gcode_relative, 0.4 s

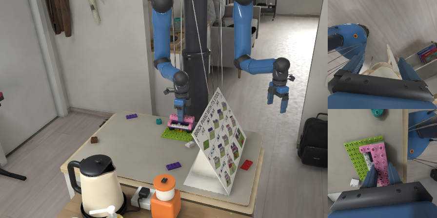R 322 -175 78, 1 0 -100, -88 48 -1, 31. L 403 302 126, 1 0 -100, 98 20 1, 94. Base. Camera 1740 -418 938, -87 9 -49, 14 99 -6

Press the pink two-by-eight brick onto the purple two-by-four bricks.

T1 G91 G1 X-0.2 Y0.0 Z-2.4 A0.0 B0.0 C0.0 S0.5
